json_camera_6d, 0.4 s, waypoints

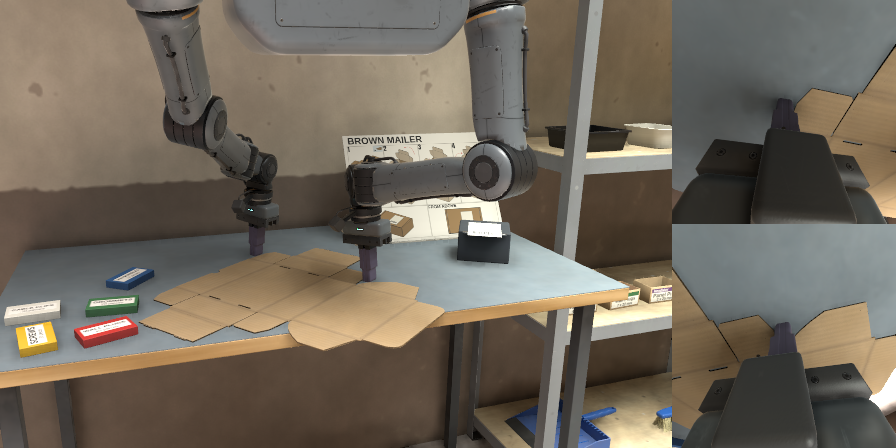R 72 111 1327, 7 98 21, 82 6 -57, 0. L -195 63 1499, -7 95 30, 82 23 -52, 0. Base. Camera 467, 0 -97 -26
{"right": {"position": [0.072, 0.111, 1.327], "rotation": [0.570, -0.211, 0.794, 0.818, 0.064, -0.571], "gripper": 0.000}, "left": {"position": [-0.195, 0.063, 1.499], "rotation": [0.567, -0.210, 0.797, 0.820, 0.231, -0.523], "gripper": 0.000}, "base": [0.000, 0.000, 0.000]}

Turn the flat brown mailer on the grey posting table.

{"right": {"position": [0.068, 0.108, 1.336], "rotation": [0.549, -0.218, 0.807, 0.833, 0.062, -0.550], "gripper": 0.000}, "left": {"position": [-0.193, 0.065, 1.494], "rotation": [0.564, -0.210, 0.799, 0.822, 0.234, -0.519], "gripper": 0.000}, "base": [0.000, 0.000, 0.000]}
